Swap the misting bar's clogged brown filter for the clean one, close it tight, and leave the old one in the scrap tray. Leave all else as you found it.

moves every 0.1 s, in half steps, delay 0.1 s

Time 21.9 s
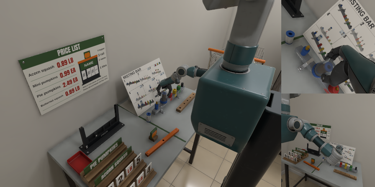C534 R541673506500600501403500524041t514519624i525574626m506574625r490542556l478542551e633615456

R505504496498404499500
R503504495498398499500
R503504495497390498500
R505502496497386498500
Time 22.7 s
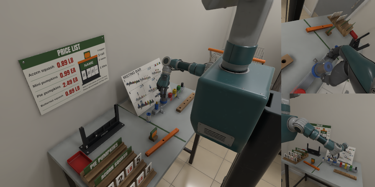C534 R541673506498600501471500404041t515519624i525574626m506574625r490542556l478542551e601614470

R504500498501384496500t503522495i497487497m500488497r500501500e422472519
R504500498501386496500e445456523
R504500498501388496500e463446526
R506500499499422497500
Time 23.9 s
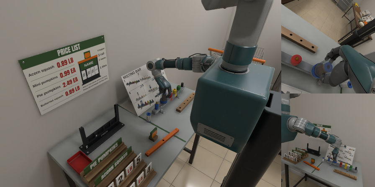C534 R541673505499600500571501429044t515515624i524574625m505574625r490543556l478542551e585602477

R502500497501508498500t501498500i500503500m500503500
R502498497501546498500t501494500i500507500m500508500r500499502l500499502e499494502
R501498496501588498500t500494500m501507500r500499504l500499503
R499496497502610501500t499497500r500497505l501498505
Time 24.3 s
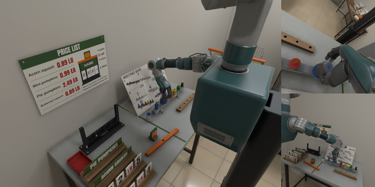C534 R542673506500600500554500416054t516511624i524580625m505580625r490542557l478542552e585602477

R501500496502614501500t499501500m501501500r500499506l500499503
R502498497502614501500l501498504
R501498496500614500500r500501503l501499504
R501496496502616501500r500500502l501499503
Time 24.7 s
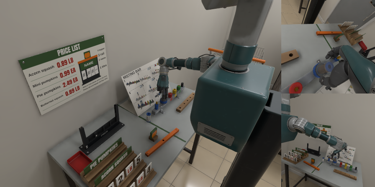C534 R542673506500600500476500403057t515511624i524582625m506583625r490540564l478539557e597603476

R498498496502616501500r500500502
R499498497501614503500l500500501e602460483
R501498496501612503500
R501496496503600502500
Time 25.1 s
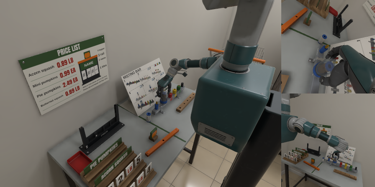C534 R542673506501600500413500452056t515511624i524582625m506583625r490540566l479539559e618599473

R499496494503584502500
R498498496502574501500
R499498497502564501500
R499498494502554501500
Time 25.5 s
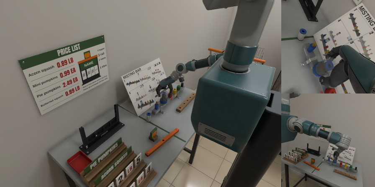C534 R542673506501600500400501510056t515511624i524582625m506583625r490541566l479539560e629589471

R499498494501550503500
R499498494499550502500
R499498494500550500500
R499498494501554498500
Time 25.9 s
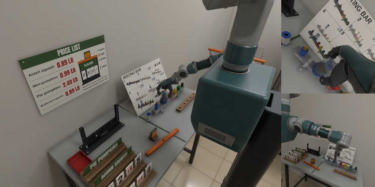C534 R542673506500600499410500544056t515511624i524582625m506583625r490541566l479539560e631585470

R498498496502558501500e494510501
R498498499502560501500
R498498499502570501500
R499498497500592500500
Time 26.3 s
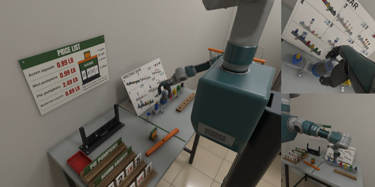C534 R541673506500600500436500577056t515511624i524582625m506583625r490541566l479539560e631587470

R498498499503608499500
R498498499501614498500
R499498497501614498500
R499498497501614498500e411580495
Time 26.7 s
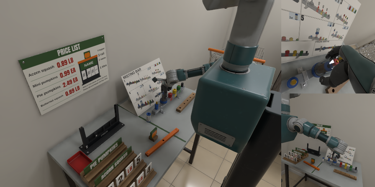C534 R541673506499600500507500600056t515511624i524582625m506583625r490541566l479539560e623601470

R501500496501614498500
R499498497501616498500
R499500494498594499500
R499500494498550499500
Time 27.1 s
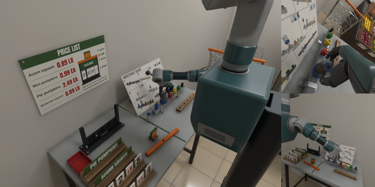C534 R541673506499600501577500564056t515511624i524582625m506583625r490541566l479539560e604617468

R501500496498516499500
hold
hold
hold
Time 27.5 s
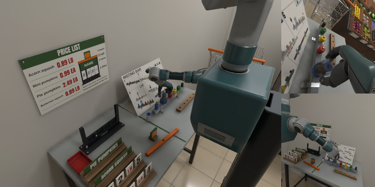C534 R541673506499600500585501553056t515511624i524582625m506583625r490541566l479539560e599620467

Rt500502500i500498500m500498500
Rt500505500i500495500m500495500
hold
Rt500505500i500495500m500495500
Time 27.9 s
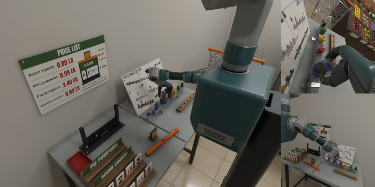C534 R541673506500600500585501553051t515514624i524579625m506579625r490541566l479539560e599620467

Rt500504500i500495500m500495500
Rt500504500i500495500m500495500
Rt500500499i499499500m500499500
R501498496500494500500t500509499i499496499m500497499r500500499l500500499
R501498496500454500500t501518497i499492499m500493498r500500497l501500497e536474510
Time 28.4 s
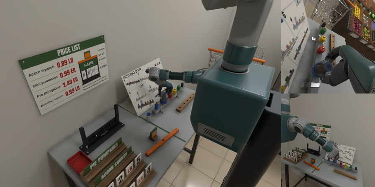C534 R541673506500600500585501553044t515516625i524575626m506575625r490541566l479539560e599620467

R502498497500412500500t501524495i499489498m500490497
R502498497500390500500t501522495i499488498m500490497r500500497l501501497
R502500497500386500500t501523495i499487498m500488497r500500497l501500497
R502500497500384500500i499487497
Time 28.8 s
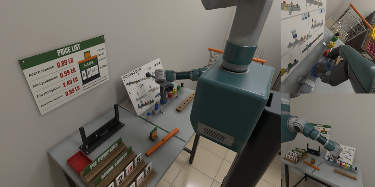C534 R541673506500600500548500588041t516518624i524575625m506575625r490540563l479539557e611612469

R501500496497384501500r500500497l500500498
R501500496497386501500l500500498
R502500494499390502500r500501497l500500498
R502500494499406502500e529434503
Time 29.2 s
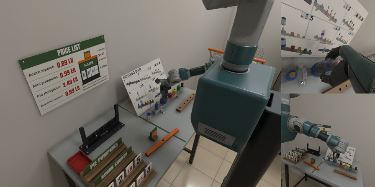C534 R541673506501600500468500595041t516518624i524575625m506574625r490540559l479539554e627596470

R502500494497424501500r500501498l500501499
R502502494497436501500e503462507
R505502493499440502500
R505502493499446502500r499501499l500501499
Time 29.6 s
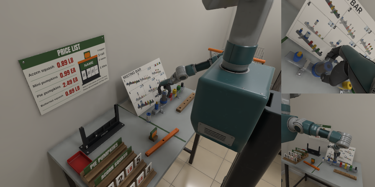C534 R541673506501600500421501561041t515519624i524575625m506575625r490541557l479540552e631585471

R503502495498452499500
R503502495498454499500
R503502495498454499500
R503502495498450499500
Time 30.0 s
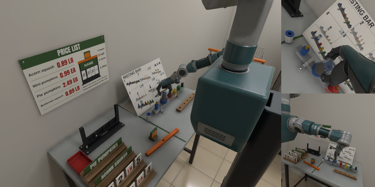C534 R541673506500600501404500528041t515519624i524575625m506575625r490542556l478541551e630583471

R503502495498440499500e477518509
R502502494498434499500
R502502494498426499500
R503502495498410499500
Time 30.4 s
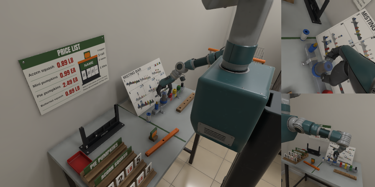C534 R541673506500600501401500488041t515519624i524575625m506575625r490542556l478541551e626586473

R503500495497394498500
R503500495497386498500e400546521
R503498495497384498500
R503496495499384497500
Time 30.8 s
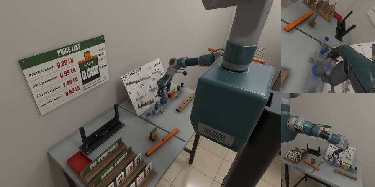C534 R541673506499600501432500426041t514519624i524575625m506575625r490542556l478541551e612595476

R503496495499384497500t504522495r500501499l500501500
R503494495499386497500e401504507
R503494495499386497500
R504492498499386497500
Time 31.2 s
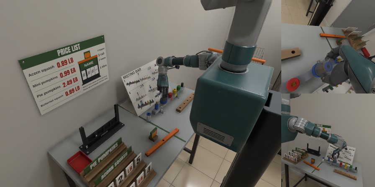C534 R541673506499600500519500402041t514518624i524574625m506574625r490543556l478542551e589598478

R504492498499396497500
R504492498499436497500
hold
R504492498501498498500
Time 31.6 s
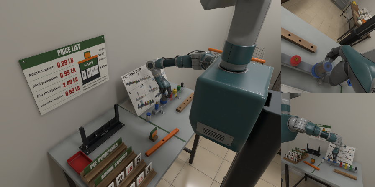C534 R541673505500600499570500429041t515518624i524574625m506574625r490543556l478542551e584598478

hold
Rt502517497i499492499m500492498
Rt501505500i500498500m500498500
Rt500499500i500501500m500501500
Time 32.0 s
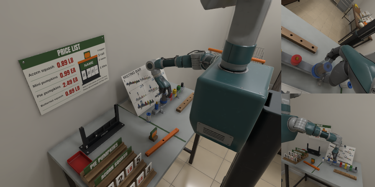C534 R541673505500600500571500430042t515517625i524574625m506574626r490543556l478542551e584598478

Rt500499500i500502500m500502500
Rt501499500i500503500
Rt501499500i500503500m500503500
R499500497502512501500t501496500i500506500m500507500r500499502l500499501
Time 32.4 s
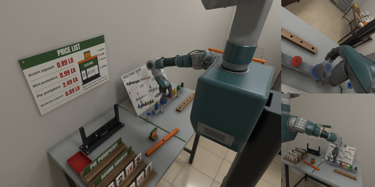C534 R542672506501600500571499429048t514513625i524577625m506576626r490543556l478542551e584598478

R498500496502550501500r500498504l501498503
R501500496502590501500t500498500i500504500r500499503l501498506e519504501
R501500496502610501500r500499506l500499504
R501498496502614501500l500500502
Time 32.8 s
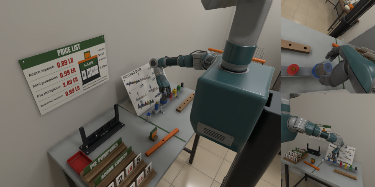C534 R541672506501600500535500406057t515510625i524581625m506582626r490541559l478540555e586598478

R501500496502616501500r500500504l500500502
R499498494501616503500r500500502e592490493
R499498494501614503500r500500502
R498498496502614501500l501500501
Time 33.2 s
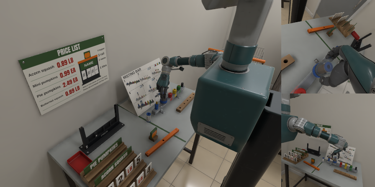C534 R541672506501600500455500411057t515511625i524582625m506582626r490541564l478540558e602598477

R498498496503616502500l501500501
R499498494503612502500r500499501
R499498494502594504500l500500501
R499498494501578503500
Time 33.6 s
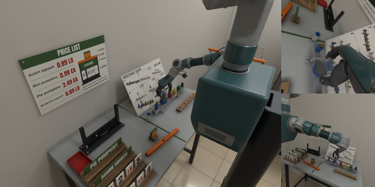C534 R541672506501600500404501470057t515511625i524582625m506582626r490540566l479540559e622591474

R498500496502570501500l500499501
R498498496502562501500
R499496494502552501500
R500496493502548501500
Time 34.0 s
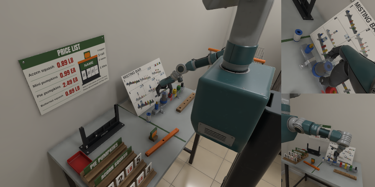C534 R541672506501600500402501518057t515511625i524582625m506582626r490540566l478539560e629584472

R500498493502546501500
R499500494500546500500
R499500497500550500500
R498498496502556501500
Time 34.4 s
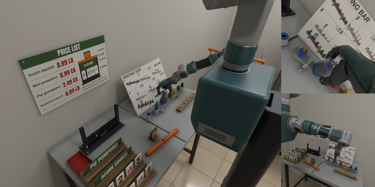C534 R541673505501600500413501549057t515511625i524582625m506582626r490540566l478539560e630583471

R499498497502558501500
R499498497502562501500
R498498499500578500500
R498500499501600498500e459548511
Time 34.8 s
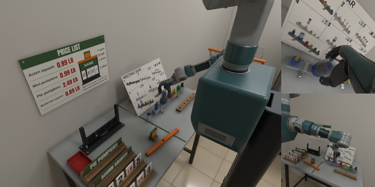C534 R541673506500600500442500581057t515511625i524582625m506582626r490540566l478539560e629585471

R497500498503612499500
R497498498503614499500
R499498497501614498500
R499498497501616498500
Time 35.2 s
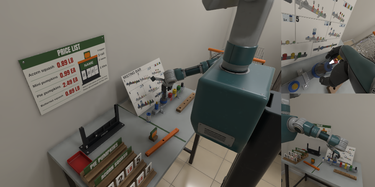C534 R541673506499600500517500599057t515511625i524582625m506582626r490540566l478539560e619597473

R499500497501616498500e409558498
R501500496499610497500
R499498494499572497500
R500500493498530499500
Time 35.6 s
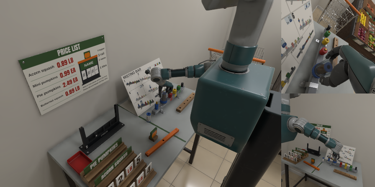C534 R541673506500600500582500558057t515511625i524582625m506582626r490540566l478539560e602610473

hold
hold
hold
hold
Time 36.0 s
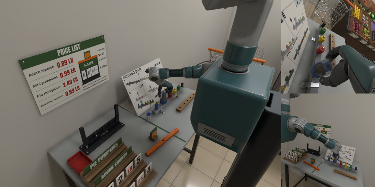C534 R541673506500600500585500553057t515511625i524582625m506582626r490540566l478539560e599611472

Rt500504500i500495500m500494500
hold
Rt500504500i500495500m500494500
Rt500504500i500495500m500494500
